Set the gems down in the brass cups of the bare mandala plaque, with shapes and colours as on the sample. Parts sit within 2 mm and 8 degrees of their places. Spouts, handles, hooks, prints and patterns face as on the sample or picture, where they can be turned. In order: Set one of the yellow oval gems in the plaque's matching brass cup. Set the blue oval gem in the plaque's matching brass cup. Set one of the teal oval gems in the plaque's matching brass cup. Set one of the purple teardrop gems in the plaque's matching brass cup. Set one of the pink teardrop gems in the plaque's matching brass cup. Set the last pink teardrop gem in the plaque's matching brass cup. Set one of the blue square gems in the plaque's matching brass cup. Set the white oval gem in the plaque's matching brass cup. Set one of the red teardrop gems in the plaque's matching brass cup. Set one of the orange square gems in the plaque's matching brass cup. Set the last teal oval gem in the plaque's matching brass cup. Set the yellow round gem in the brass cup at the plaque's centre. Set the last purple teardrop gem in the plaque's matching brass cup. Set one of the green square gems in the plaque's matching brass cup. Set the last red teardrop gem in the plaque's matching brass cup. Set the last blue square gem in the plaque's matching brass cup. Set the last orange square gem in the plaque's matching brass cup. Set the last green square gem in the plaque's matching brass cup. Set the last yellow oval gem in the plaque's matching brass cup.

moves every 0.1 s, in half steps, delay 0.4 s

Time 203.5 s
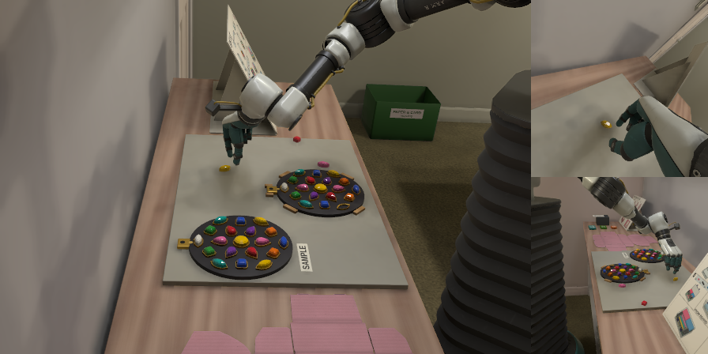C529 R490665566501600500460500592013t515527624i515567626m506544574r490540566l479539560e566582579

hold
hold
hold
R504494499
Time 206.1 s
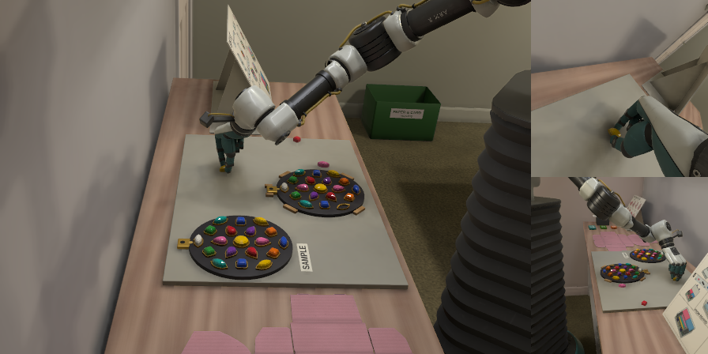C529 R486673568500600500457500590003t515533624i516557626m506544572r490540563l478539558e569593572

R596476444500496500500
R616488435500496500500
R616494433500494498500
R616498431500494498500
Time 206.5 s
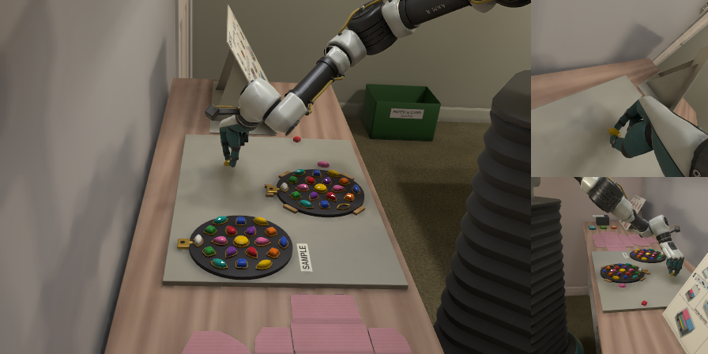C529 R490667566500600500456500590003t515533624i516558626m506544569r490541561l479540555e567585578

R614498431
R616498431498496500500
R614496431498494500500
R614498431500494500500
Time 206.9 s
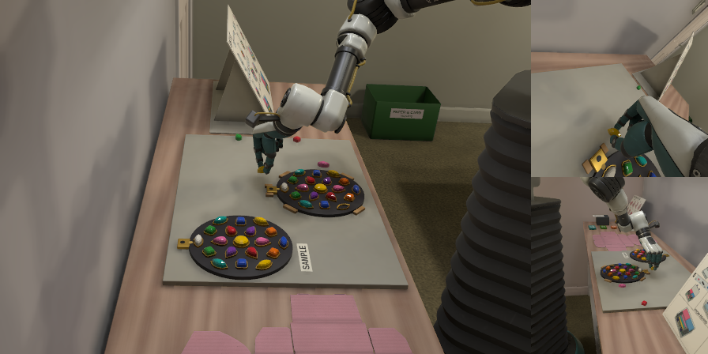C529 R512665554500600501452499588003t515533624i516558626m506544568r491541561l479540555e568575585

R614500431500494500500
R599502439
R579506450500496498500
R551512466
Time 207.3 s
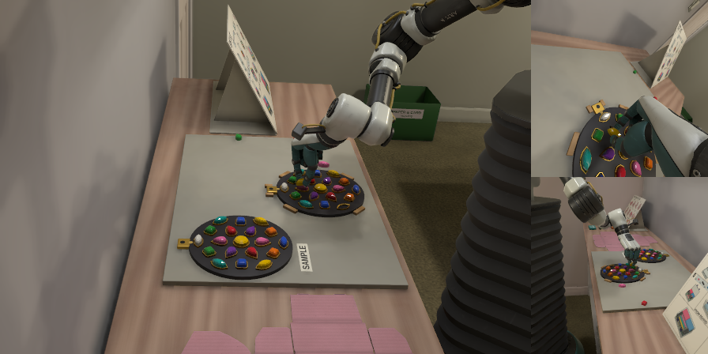C529 R534665541500600500450500586003t515533624i516558626m506544568r491541561l479540555e585593586

R529516482
R512512489
R505506495
R500502498
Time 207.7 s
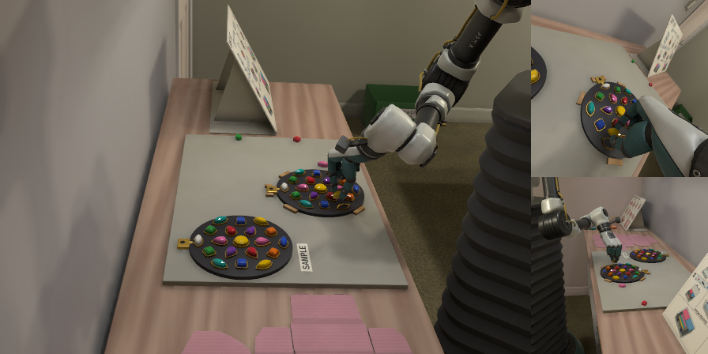C529 R552666530500600500447500585003t515533624i516558626m506544568r491541561l479540555e612614574

hold
hold
hold
hold
